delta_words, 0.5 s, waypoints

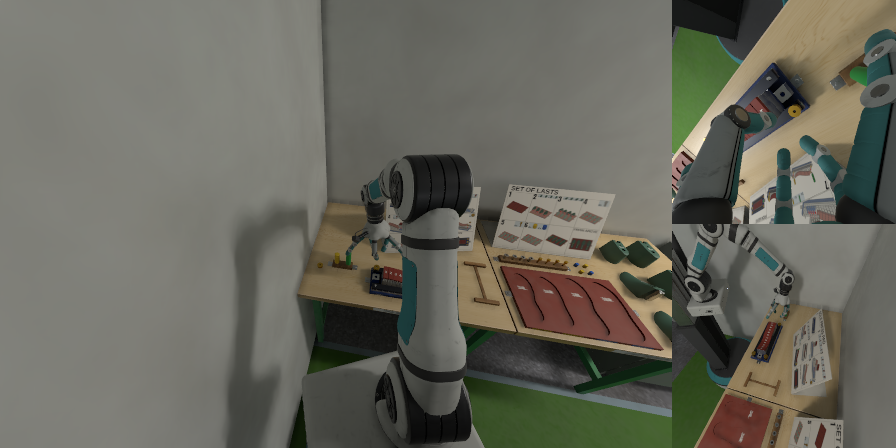R 164 688 559, 15 97 -21, 30 16 94, 41, tips 0 -28 146, 111 -36 129, 17 23 147, -17 23 147, -112 -36 130. Base. Camera 1634, 0 69 72, 100 0 0

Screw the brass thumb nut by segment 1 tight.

R right 5 down 17 away 1 tipnear 7 ccw 49 tipleft 10 close 1t500501500i500500500m500500500r500500500l500500500 B500500500
